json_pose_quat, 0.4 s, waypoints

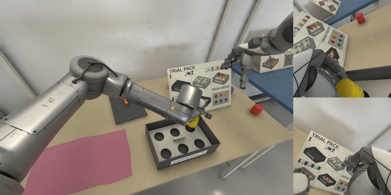R 546 -331 378, 0 0 -100, 100 0 0, 104, tips 9 -10 133, 25 112 135, 7 113 135, -11 113 131. L 551 -254 124, -1 0 -100, -71 70 1, 40, tips 14 -21 134, 27 -76 136, 7 -77 136, -11 -47 60. Base. Head -1 44. Camera 138 -6 666, 72 -2 -69, -2 -100 0
{"right": {"position": [0.546, -0.331, 0.378], "rotation": [0.001, -0.707, -0.707, 0.000], "gripper": 0.104, "thumb": [0.009, -0.010, 0.133], "index": [0.025, 0.112, 0.135], "middle": [0.007, 0.113, 0.135], "ring": [-0.011, 0.113, 0.131]}, "left": {"position": [0.551, -0.254, 0.124], "rotation": [0.003, 0.385, -0.923, -0.003], "gripper": 0.040, "thumb": [0.014, -0.021, 0.134], "index": [0.027, -0.076, 0.136], "middle": [0.007, -0.077, 0.136], "ring": [-0.011, -0.047, 0.060]}, "base": [0.000, 0.000, 0.000], "head": [-0.024, 0.763]}

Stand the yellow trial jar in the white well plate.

{"right": {"position": [0.547, -0.330, 0.379]}, "left": {"position": [0.552, -0.254, 0.105], "rotation": [0.003, 0.386, -0.923, 0.001], "gripper": 0.024, "thumb": [0.015, -0.047, 0.128], "index": [0.025, -0.063, 0.133], "middle": [0.006, -0.064, 0.131], "ring": [-0.011, -0.046, 0.061]}}
